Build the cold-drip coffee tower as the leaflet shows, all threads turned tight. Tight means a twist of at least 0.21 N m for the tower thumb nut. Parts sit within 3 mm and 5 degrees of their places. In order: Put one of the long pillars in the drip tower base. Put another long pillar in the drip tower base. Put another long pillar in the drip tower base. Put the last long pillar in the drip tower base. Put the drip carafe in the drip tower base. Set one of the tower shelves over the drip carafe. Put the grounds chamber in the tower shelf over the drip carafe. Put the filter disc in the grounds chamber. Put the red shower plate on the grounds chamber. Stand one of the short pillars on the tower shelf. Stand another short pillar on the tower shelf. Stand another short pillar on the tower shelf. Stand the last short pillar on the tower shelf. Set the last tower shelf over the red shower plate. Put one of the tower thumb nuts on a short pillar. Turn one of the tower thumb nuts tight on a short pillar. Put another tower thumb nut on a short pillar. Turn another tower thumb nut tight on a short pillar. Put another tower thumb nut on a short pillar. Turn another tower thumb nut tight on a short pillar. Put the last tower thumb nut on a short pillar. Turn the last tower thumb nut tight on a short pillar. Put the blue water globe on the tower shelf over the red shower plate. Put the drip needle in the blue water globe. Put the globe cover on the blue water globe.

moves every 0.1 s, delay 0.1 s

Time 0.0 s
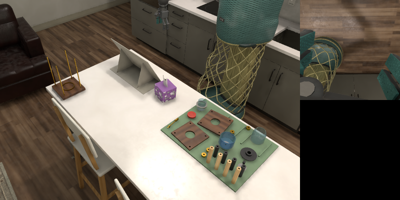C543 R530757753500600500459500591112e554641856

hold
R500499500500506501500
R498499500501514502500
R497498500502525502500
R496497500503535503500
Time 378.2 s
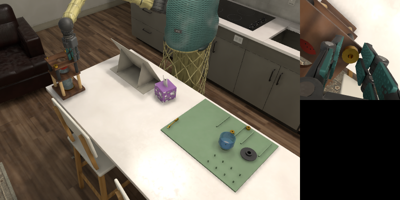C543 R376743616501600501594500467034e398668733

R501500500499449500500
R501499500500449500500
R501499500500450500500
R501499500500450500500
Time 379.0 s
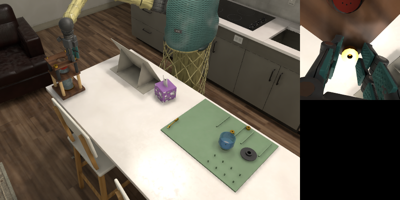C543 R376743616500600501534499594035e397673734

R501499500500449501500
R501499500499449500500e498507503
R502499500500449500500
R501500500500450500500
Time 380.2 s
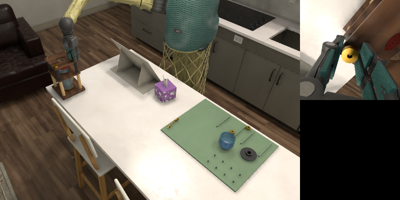C543 R376742616500600501410499543024e395677735

hold
hold
R500499500500521500500
R501499500500543500500
R501499500500551500500e500499500
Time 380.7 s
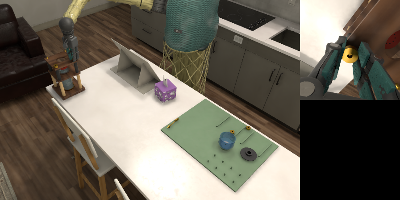C543 R376743616500600501416500554023e396677735

R501499499500551500500
R501499500501551500500
R501499499501550501500
R501499499501540501500
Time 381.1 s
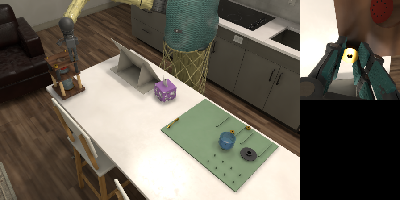C543 R376743616500600501478499598023e396676735

R501499499500527500500
R501499500500519500500
R501499500500517500500
R501499499500517500500
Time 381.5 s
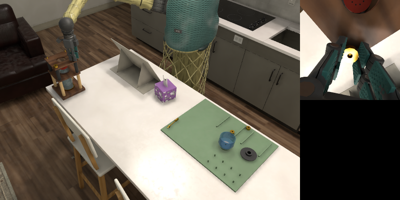C543 R376743616500600501525499597023e396674735

R501499499501516500500
R501499499501523500500
R501499499501537500500
R501499499501547501500
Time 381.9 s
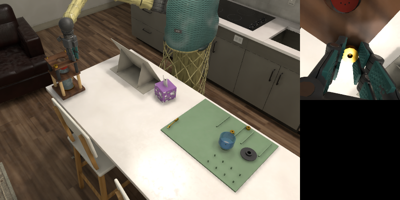C543 R376743616500600501552499585023e397673734

R501499499501550501500
R501499499500546500500e501497500
R501499500500534500500
R501499500500522500500
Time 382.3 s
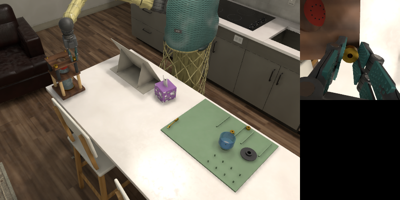C543 R377743616500600501595499530023e397670734

R501499499500517500500
R501499499500517500500
R501499499500517500500
R501499499500518500500
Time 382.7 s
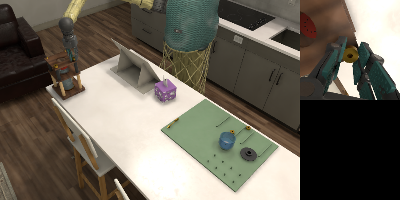C543 R377743616500600501600500499023e398669734

R501499499500529500500
R501499499501543500500
R501499499501550500500
R501499499500551500500
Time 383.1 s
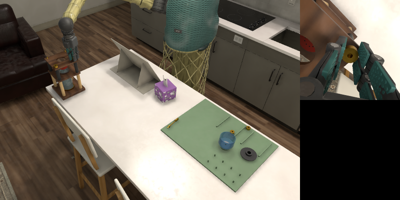C543 R377743616501600501589500455023e399667733

R501499499500550501500e502495499
R501499499501550501500
R501499499501551500500
R501499499500551500500
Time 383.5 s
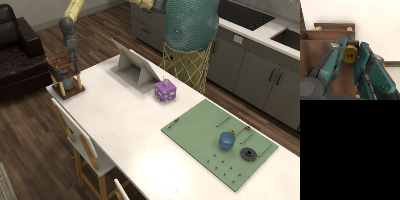C543 R377743616501600501533500405023e400665733

R501499499501551501500
R501499499501551501500
R501499499500551500500
R501499499500551500500
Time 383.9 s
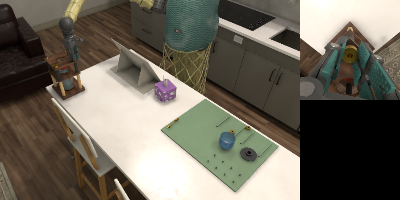C543 R377743616500600500456500410023e402660732

R501499499501545500500
R501499499501532500500
R501499499500522500500e501497499
R501499499500518500500
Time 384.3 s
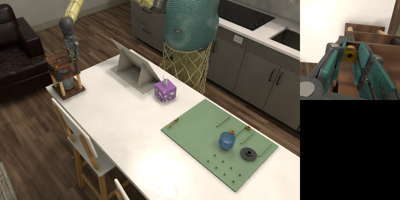C543 R377743616500600500411500455023e404655730

R501499499500517500500
R501499499500517500500
R501499499500515500500
R501498499500508500500
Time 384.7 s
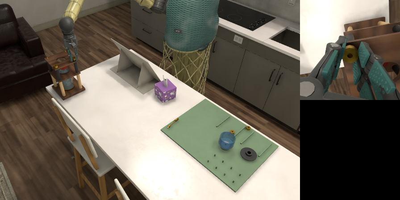C543 R377743616500600500402500481023e404654730

hold
R501498499500500500500
hold
R501498499500500500512
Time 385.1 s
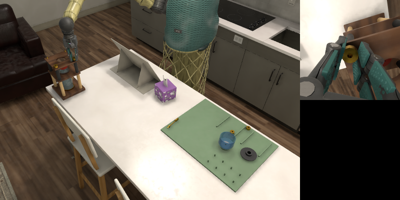C543 R377743616500600500401500488023e405653730

R501498499500499500500
R501499499
R501500500500498500500
R501500500500494500500
